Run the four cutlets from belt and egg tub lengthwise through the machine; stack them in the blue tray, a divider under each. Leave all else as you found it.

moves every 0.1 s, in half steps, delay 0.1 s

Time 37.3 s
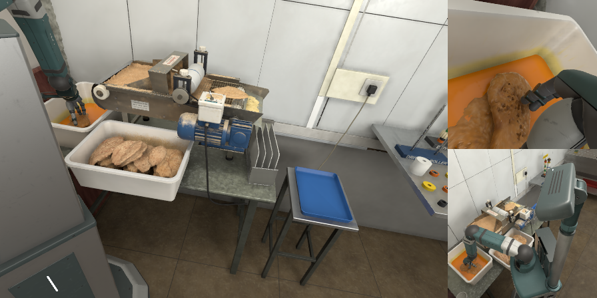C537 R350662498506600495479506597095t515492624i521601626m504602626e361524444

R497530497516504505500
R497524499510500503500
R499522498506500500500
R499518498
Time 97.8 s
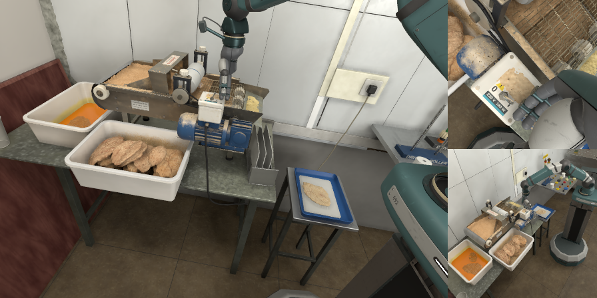C537 R509578423499577436508564577030t515524624i521569625m504569626e568491371

hold
hold
hold
hold
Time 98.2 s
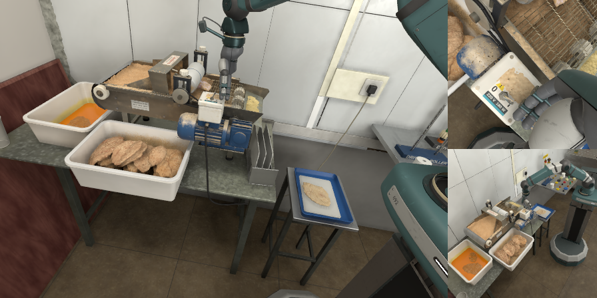C537 R509578423499577436508564577030t515524624i521569625m504569626e568491371

hold
hold
hold
hold
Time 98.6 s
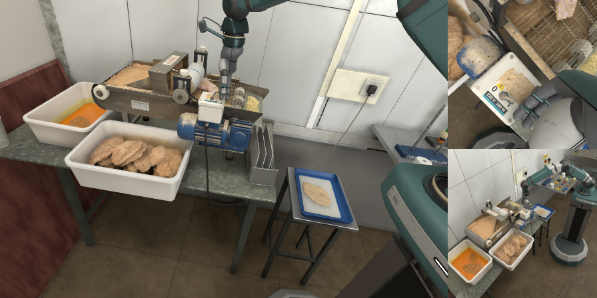C537 R509578423499577436508564577030t515524624i521569625m504569626e568491371

hold
R494498500
R487496498500498500500
R473494494499496498500
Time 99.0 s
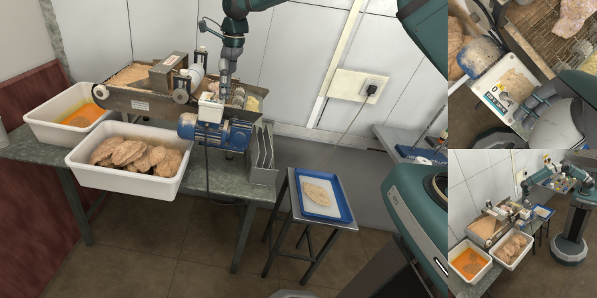C537 R509578423499577436508564577030t515524624i521569625m504569626e567492371

R462492494499494498500
R458490493500494500500
R459488493500494500500
R471478495
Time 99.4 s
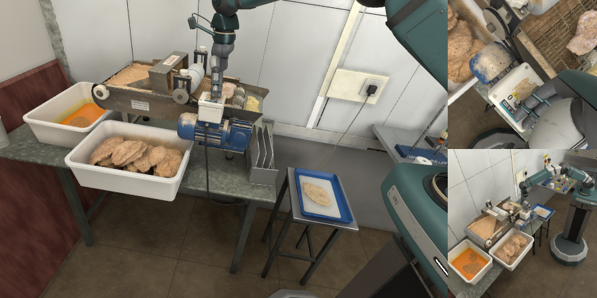C537 R502576422502577436505564577031t515524624i520570625m504569626e563496372

R476474498i502498500
R489484499500498500500m501501500
hold
R504498501
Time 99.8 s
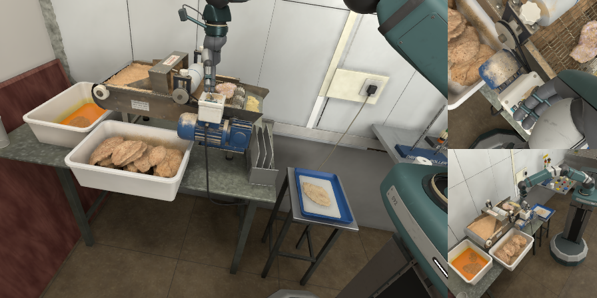C537 R497572421503577436504564577030t515524624i521569625m504569626e561498371

hold
R498500501t500504500i500495500m500494499
R500488500t500510500i500490500
R502476499501498502500i500496500
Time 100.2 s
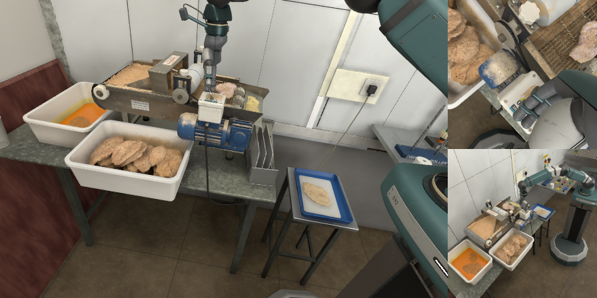C537 R497572421504577436504564577029t515525624i521568625m505569626e561498371

R513464496504492505500t500503500i500495500m500496500
R529458492507486508500t500502500m500496500
R559466488513478513500t500502500m500496500
R587480483518472515500m499500500
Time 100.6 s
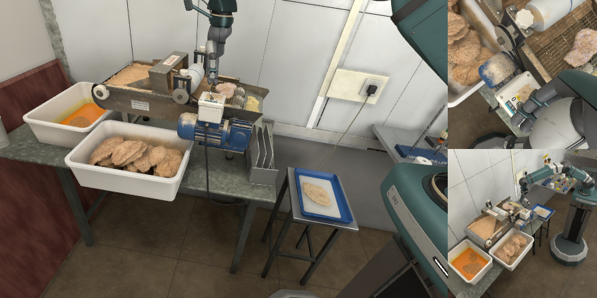C537 R500565421504579438497562579014t515532624i521561625m505562625e565491369

R610492482520470516500m500499500
R621498482523470513500t500503499i500496499m500499500
R624504486520474508500t500499500i501500500m500501500
R625508487518478504500t500504499i500497499m500499500
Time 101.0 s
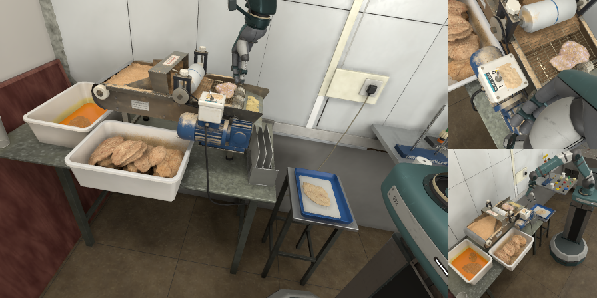C537 R522562418507588453473547584010t516535624i521559625m504560625e583471356

R621510491517482501500t500508498i500495498m500498499
R618510492516486499500t501511497i499493498m500496499
R601508493515488499500m500497499
R581506496512492498500t499493502i500506502m500501501
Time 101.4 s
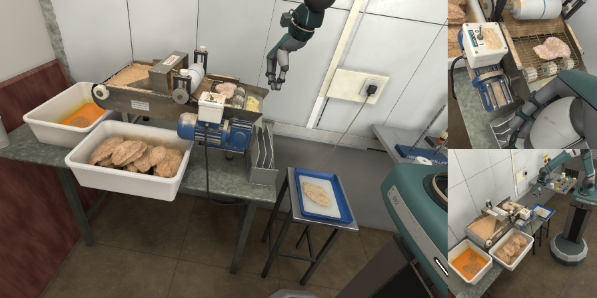C537 R548564416510594467461534585000t516541622i521554623m504558624e598462345

R556506498508494497500
R536504500504496499500
R518502502502498499500
hold
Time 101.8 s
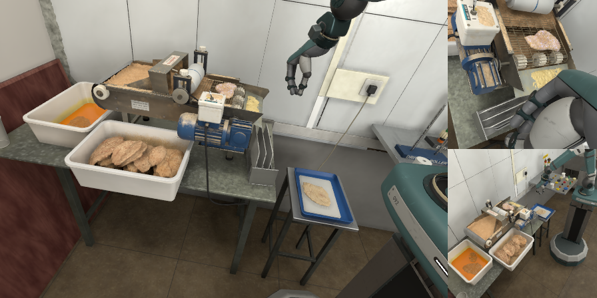C537 R561566415513596474457529585008t515536624i521559625m504559625e604459339

hold
hold
Rt500498501i500502501
Rt500489503i500514503m500493494
Rt500473503i498529503m501483476
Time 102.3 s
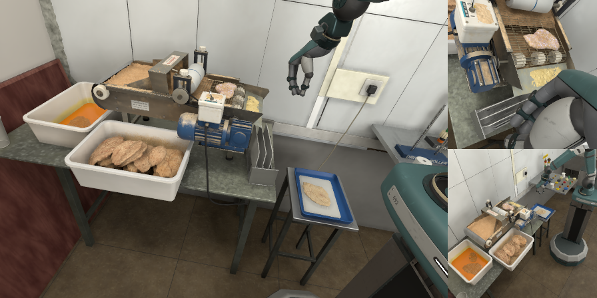C537 R562566415513596474457529585010t515534624i521560626m504559625e604459339

R500500500500500500500t501465500i496532500m502483459
Rt501465496i495530495m502494460
Rt500477496i496519495m501500476
hold
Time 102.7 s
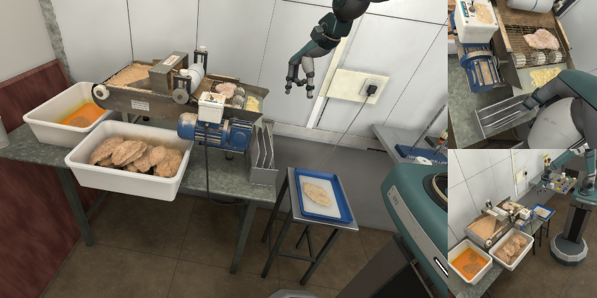C537 R562566415513596474457529585052t515500626i517593627m506541585e604459339

Rt500495499m500501496
Ri500503499
Rt500505501i500493501m500501498
R500506500502496499500t500513501i500488501
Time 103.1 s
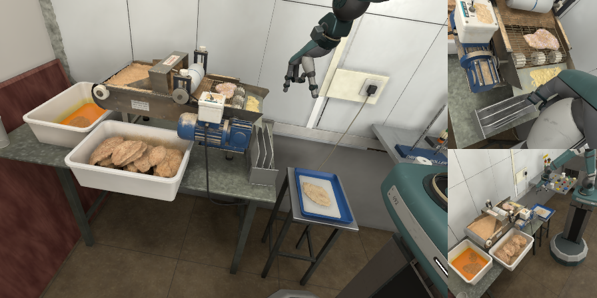C537 R562566415513596474457529585072t515488623i515604624m506544575e604459339

R502514499506490500500t500515501i500486501
R501526497512482498500t500512500i500488500
R501538497518474498500t500512500i500488500
R502554499526466495500t500513500i500489500
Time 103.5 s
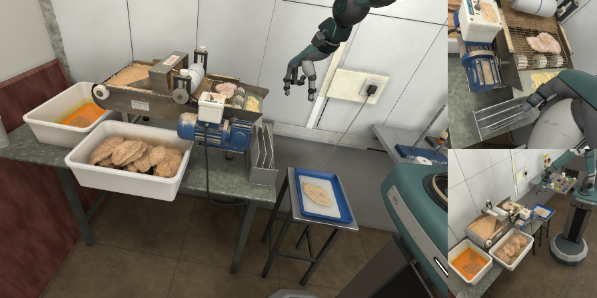C537 R562569415516597480451525583049t515503624i515589626m506544574e604459340

R502566499532458494500t500513500i500488500
R501570497537456492500t500511500i500488500
R503574495539456489500t500509500i500488500
R503574497540456487500t500509500i500487500
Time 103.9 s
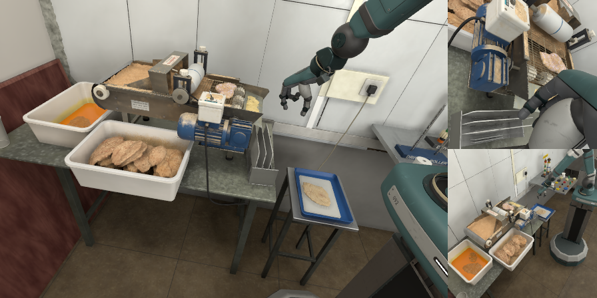C537 R563582416522597508429511569027t515517624i515574626m506544574e601461344

R501576497542458486500t500510500i500489500
R502578499544462485500t500510500i500494500
R504580499544464485500t500501499i500496499
R502584499547466484500t500505499i501492498m500500499
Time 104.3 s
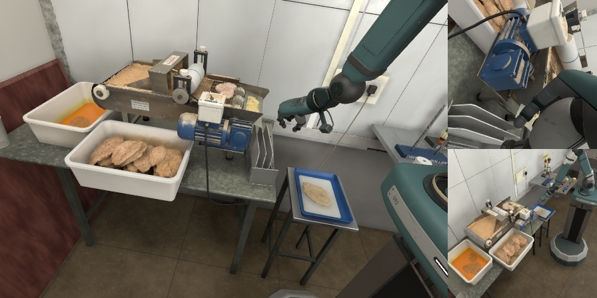C537 R564599417524587544411502545009t515529625i515561626m506544574e593468358

R501588502549468483500t500500499i500498500m499500500
R499594503552472485500t501506499i501495499m500500499
R497598503554476486500t501510497i501492497m500500497
R497600503553482488500t500502501i500503501m500500501
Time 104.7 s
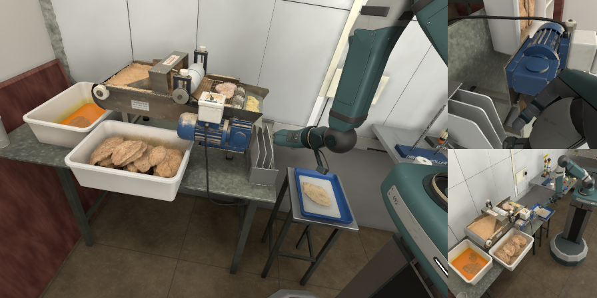C537 R564617419519562576403501523004t515532623i516557625m506544574e579493381

R497596505551486493500t500498501i500503501m500500501
R497582503543490496500t500501500i500499500m500500499
R494566502534494499500t499499501i499503501m500500501
R496544501523496501500i499504501
